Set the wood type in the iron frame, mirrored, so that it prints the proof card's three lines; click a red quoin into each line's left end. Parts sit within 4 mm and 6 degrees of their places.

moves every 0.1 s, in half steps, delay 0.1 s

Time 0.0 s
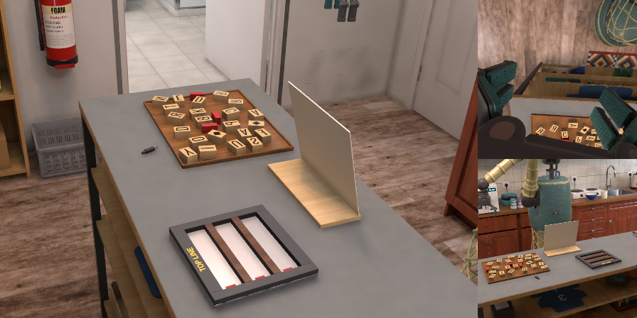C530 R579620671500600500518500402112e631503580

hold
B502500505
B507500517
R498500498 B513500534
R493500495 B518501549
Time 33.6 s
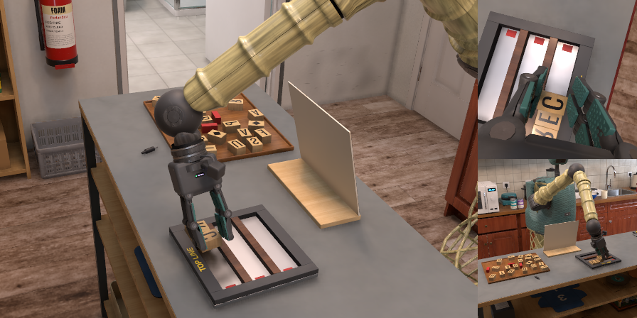C530 R498667469529590467411512456041e578545507

R498506498
R496502496
R498502498497500506500
R502506502493500513500
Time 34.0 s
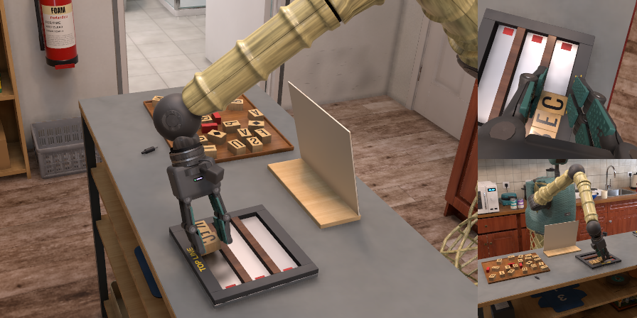C530 R497668469529590467411513456041e577547507

R502508504491500515500
R502508504493500513500
R501508506497500508500
R501508506
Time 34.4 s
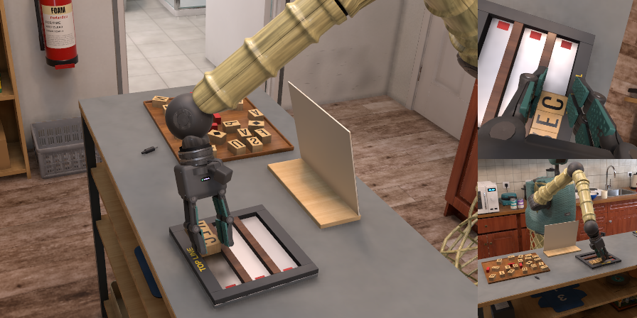C530 R498670470521590463410502456041e578543508

R500506504500498502510
R500502502500500500504
R502500500
hold
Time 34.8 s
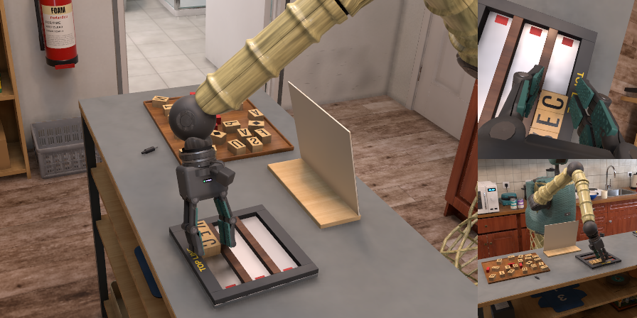C530 R498671470519591462411500455050e578542509

hold
hold
hold
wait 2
R500484498e511496493
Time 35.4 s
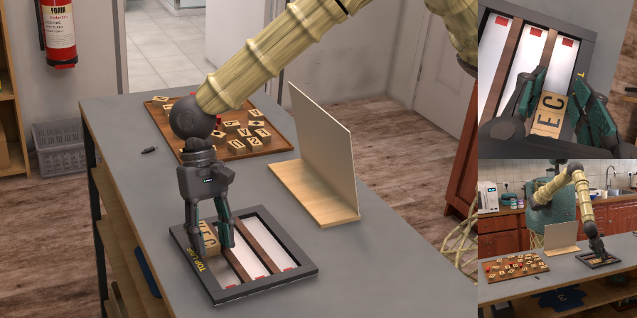C530 R498671470519591462410500456045e578542509

R500470502
R499462514
R495464535500500500505
R490470563
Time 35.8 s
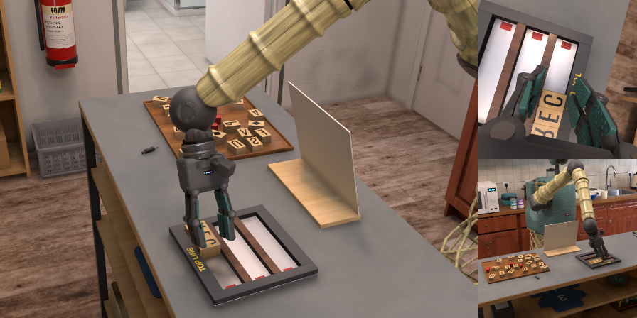C530 R498666471519591462410500456045e581540509

R491480587
R488490606e482478546
R485496616
R484500620
